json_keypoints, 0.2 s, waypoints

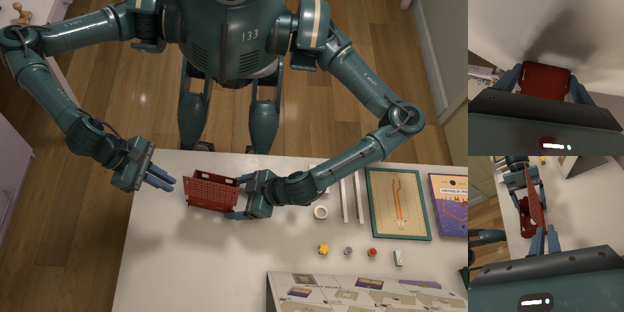R 486 -78 157, 7 71 -70, 100 -9 0, 9. L 445 70 24, -8 -71 -70, 99 -11 0, 91. Base. Camera 820 92 944, -48 -4 -88, -12 99 3
{"right": {"points": [477.2, -162.9, 241.3, 471.3, -76.5, 157.0, 499.8, -79.2, 157.1]}, "left": {"points": [453.9, 155.5, 107.8, 500.0, 64.1, 24.1, 389.7, 75.9, 24.0]}, "base": [0.0, 0.0, 0.000]}

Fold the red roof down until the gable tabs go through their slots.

{"right": {"points": [483.0, -133.2, 252.3, 481.5, -47.2, 168.0, 501.4, -49.1, 168.1]}, "left": {"points": [453.3, 154.6, 103.8, 498.3, 64.1, 19.5, 391.1, 75.7, 18.9]}, "base": [-0.1, 0.0, 0.000]}
